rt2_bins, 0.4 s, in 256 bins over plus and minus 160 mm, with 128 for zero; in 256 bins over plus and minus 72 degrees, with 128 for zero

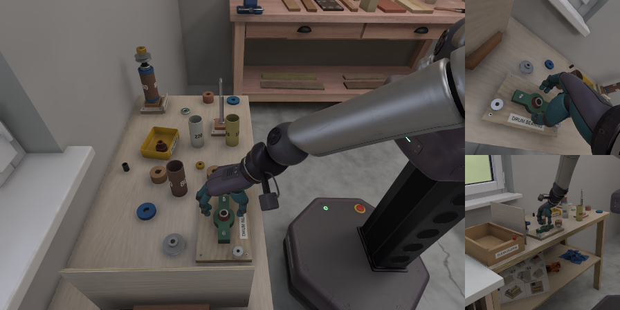R 523 157 59, 0 1 -100, 99 -11 0, 58, tips 15 10 125, 24 83 125, 6 83 126, -10 41 58, -22 41 53. Base. Camera 506 493 572, 0 -71 -70, -100 -1 2

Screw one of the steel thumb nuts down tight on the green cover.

0 116 88 141 128 128 128 92 128 128 128 128 128 128 128 128 128 128 127 131 128 127 130 128 128 128
